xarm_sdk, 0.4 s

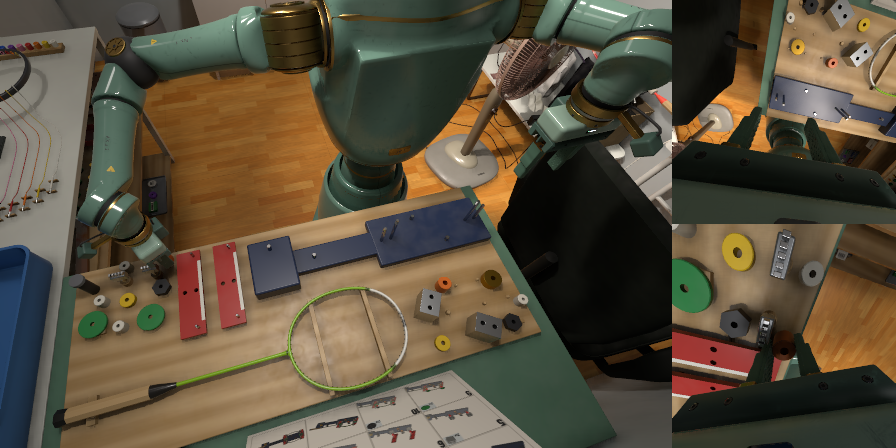R 269 -613 41, -1 0 -100, -88 -48 1, 29. L 409 119 299, -1 0 -100, 0 -100 0, 60. Base. Camera 658 -339 733, -46 16 -87, 28 96 3
right.set_servo_cartesian([269.4, -612.8, 41.0, 179.6, 0.3, -61.3])
right.set_gripper_position(223)
left.set_servo_cartesian([408.7, 118.7, 298.9, -179.9, 0.3, 0.0])
left.set_gripper_position(466)
base.move(0.0, 0.0, 0.0)

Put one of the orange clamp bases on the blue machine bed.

right.set_servo_cartesian([295.5, -539.6, 92.3, 179.6, 0.6, -59.6])
right.set_gripper_position(3)
left.set_servo_cartesian([408.7, 119.1, 299.0, -180.0, 0.3, 0.0])
base.move(0.0, -0.2, 0.0)
